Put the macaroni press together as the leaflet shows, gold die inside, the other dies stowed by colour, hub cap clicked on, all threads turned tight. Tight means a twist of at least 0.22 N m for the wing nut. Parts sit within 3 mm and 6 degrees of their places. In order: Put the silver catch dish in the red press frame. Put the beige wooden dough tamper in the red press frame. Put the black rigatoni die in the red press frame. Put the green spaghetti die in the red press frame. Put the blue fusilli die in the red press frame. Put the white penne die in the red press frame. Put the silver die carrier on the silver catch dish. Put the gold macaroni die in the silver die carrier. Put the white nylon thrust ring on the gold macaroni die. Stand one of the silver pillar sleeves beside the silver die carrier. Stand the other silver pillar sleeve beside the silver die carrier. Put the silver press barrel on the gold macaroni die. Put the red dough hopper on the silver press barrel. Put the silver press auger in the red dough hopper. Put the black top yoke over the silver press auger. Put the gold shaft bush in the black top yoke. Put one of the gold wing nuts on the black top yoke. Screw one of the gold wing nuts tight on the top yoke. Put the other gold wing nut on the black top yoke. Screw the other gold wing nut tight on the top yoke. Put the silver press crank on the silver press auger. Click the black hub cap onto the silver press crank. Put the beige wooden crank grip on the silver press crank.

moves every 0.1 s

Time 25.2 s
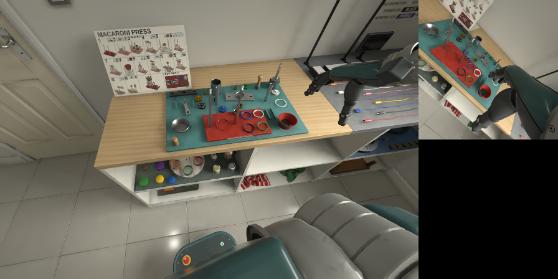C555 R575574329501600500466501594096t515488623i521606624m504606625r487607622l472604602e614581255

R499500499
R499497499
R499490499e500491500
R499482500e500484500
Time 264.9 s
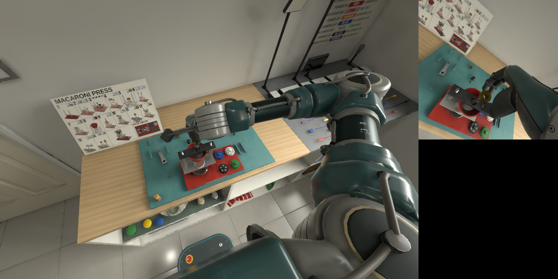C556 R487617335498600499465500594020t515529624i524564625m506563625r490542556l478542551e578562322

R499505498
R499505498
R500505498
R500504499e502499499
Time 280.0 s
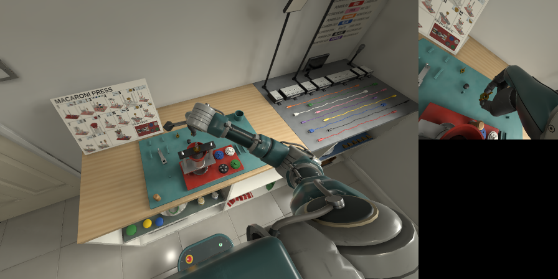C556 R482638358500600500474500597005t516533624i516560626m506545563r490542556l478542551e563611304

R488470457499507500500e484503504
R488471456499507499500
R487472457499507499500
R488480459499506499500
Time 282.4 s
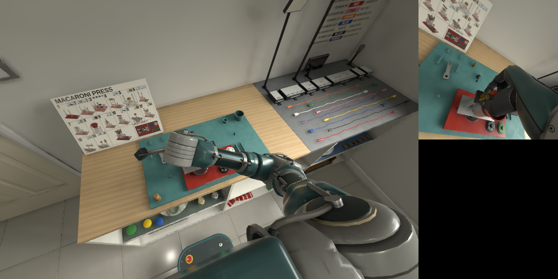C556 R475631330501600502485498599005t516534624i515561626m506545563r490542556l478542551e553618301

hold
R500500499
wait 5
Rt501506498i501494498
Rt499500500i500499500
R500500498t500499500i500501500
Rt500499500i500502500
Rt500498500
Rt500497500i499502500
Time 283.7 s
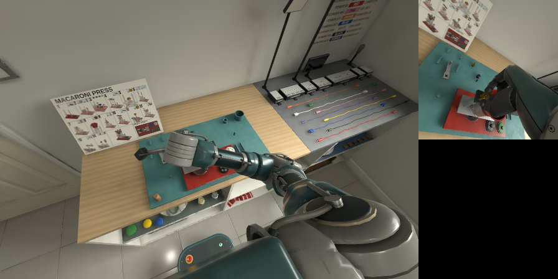C556 R475631329502600502485498599007t515532624i516563626m506545563r490542556l478542551e553618301

R499499499t500492500i499509499m500498503r500500503l500499503
Rt500492500i499512499m500499504r500499504
Ri500509499m500499507r500497504l501498506
Ri500502500m500500506r500499505l500499504
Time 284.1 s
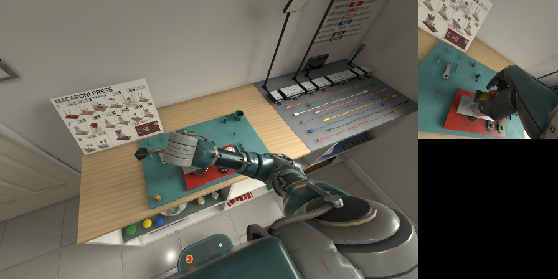C556 R475630329502600502485498599019t515524624i515573625m506544566r490542559l478541553e553618301

Ri500498500m500500506l500500503
Rm500500504r500500504l500500502
Ri500498500
Rr500500502
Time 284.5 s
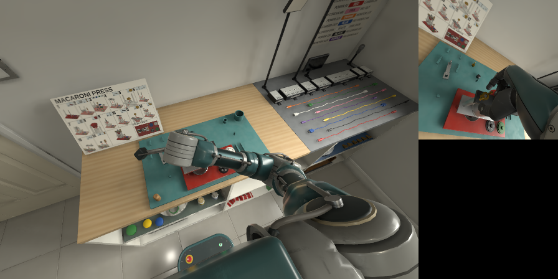C556 R475630329502600502485498599020t515522624i515572625m506543573r490540565l478540558e553618301

R500500497504500501500l501500501
R501501494510500502500
R505502489513500503500
R512502485512500503500l500499501
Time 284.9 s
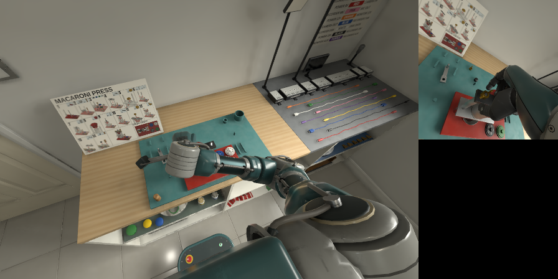C556 R476631328499599513485487598020t515522624i515572625m506543574r490541566l479540559e556618299

R515503484511500502500
R513503484510500502500
R507502484507500501500i500496500
R501501486504500500500i500495499
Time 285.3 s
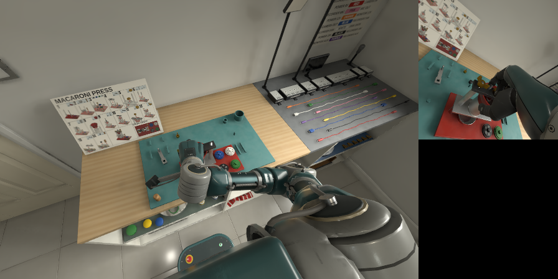C556 R480632323497596527486472595022t515522624i515575626m506543574r490541566l479539560e563619294

R493500489i501494499
R486500493500500500500i501494499e487504502
R483500497e483503504
R481500502e483503505
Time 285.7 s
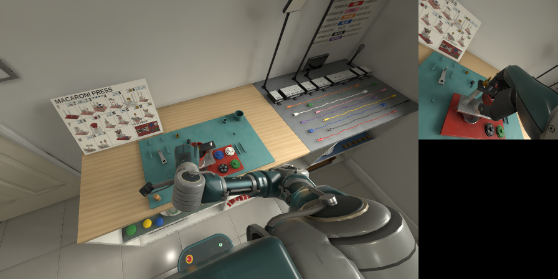C555 R476632320497596528486471595019t515522624i515569625m506543574r490541566l479539560e558621294

R483500506
R485500510
R491500512i500504501
R499501512i500505501
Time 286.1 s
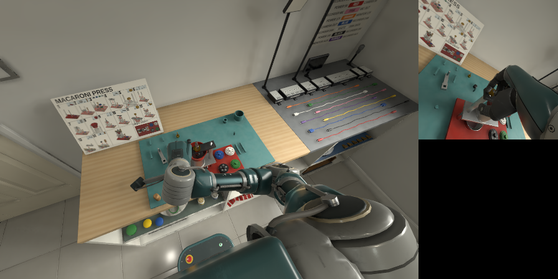C555 R471632324497596528486472595017t515522624i516566624m506543574r490541566l479539560e553622296

R507500510i500506501
R512500506i500507501
R515500500i499507501
R518500496
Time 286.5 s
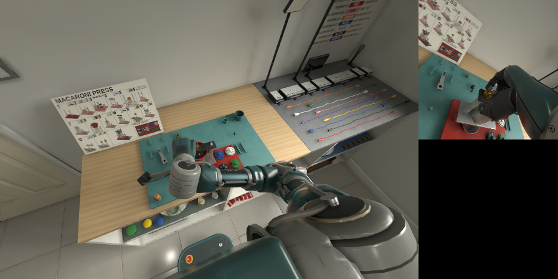C556 R475632327497596528485472595021t515523624i516573626m506543574r490541566l479539560e559620296

R518500491i498502500
R514499488i498499500
R507500486i499496500e506499497
R500500486i499494500
